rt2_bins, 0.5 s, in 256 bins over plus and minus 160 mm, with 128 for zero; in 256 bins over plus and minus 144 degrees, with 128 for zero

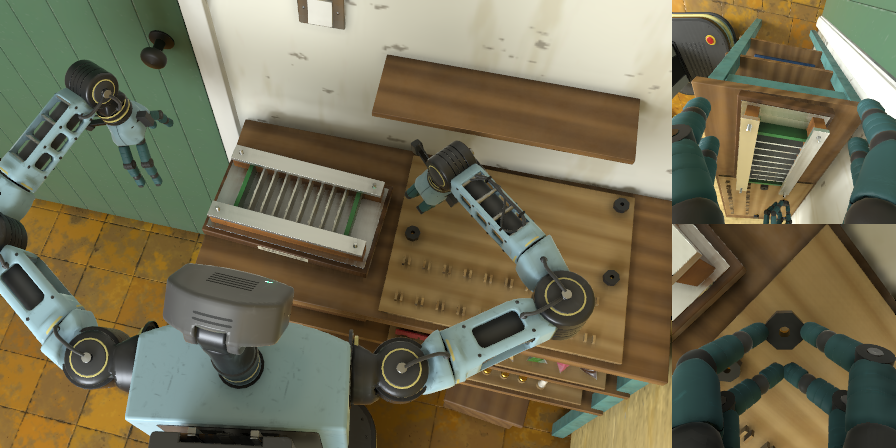R 494 -303 74, 24 9 -97, 58 -81 7, 24, tips 19 -19 130, 19 21 131, -19 6 127, -19 -7 127. L 511 245 186, -1 -24 -97, 100 -1 0, 112, tips 19 66 131, 19 -66 131, -19 -66 131, -19 66 131. Base. Camera -209 -183 1409, 43 5 -90, 5 -100 -3

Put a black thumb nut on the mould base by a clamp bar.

0 145 218 158 129 127 128 234 128 128 128 128 128 128 128 128 128 128 128 128 128 128 128 128 128 128 0 128 128 128 128 128 128 128 128 128 128 128 128 128 128 128
